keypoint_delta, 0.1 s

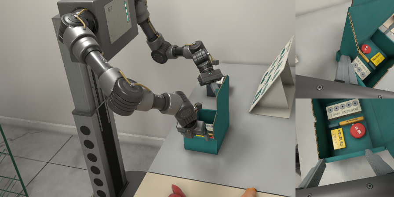R 96 942 1278, 21 86 47, 91 0 -40, 89. L 233 879 1505, 28 64 -71, -94 1 -35, 0. Base. Camera 1031, -6 49 87, 99 12 0

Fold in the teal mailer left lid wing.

R500511501494501499502502495 L479500462516500505522500513 B500500500
